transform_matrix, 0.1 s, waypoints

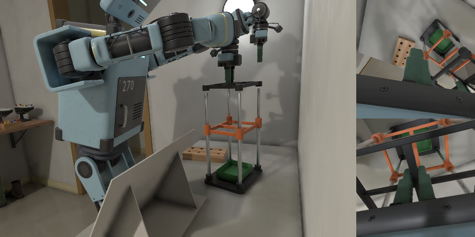R 488 62 1126, -1 1 -100, 42 91 0, 11. L 621 260 1225, -1 -1 -100, 2 -100 1, 0. Base. Camera 517 -867 1176, -26 95 -19, 97 25 -6
right matrix: -0.909 0.416 -0.010 0.488 0.416 0.909 0.009 0.062 0.012 0.004 -1.000 1.126; gripper: 0.011
left matrix: 1.000 0.016 -0.009 0.621 0.015 -1.000 -0.013 0.260 -0.009 0.013 -1.000 1.225; gripper: 0.000
base: 0.000 0.000 0.000

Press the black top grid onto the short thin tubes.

right matrix: -0.910 0.416 0.002 0.489 0.416 0.910 -0.001 0.061 -0.002 0.000 -1.000 1.103; gripper: 0.000
left matrix: 1.000 0.017 0.001 0.621 0.017 -1.000 -0.001 0.260 0.001 0.001 -1.000 1.225
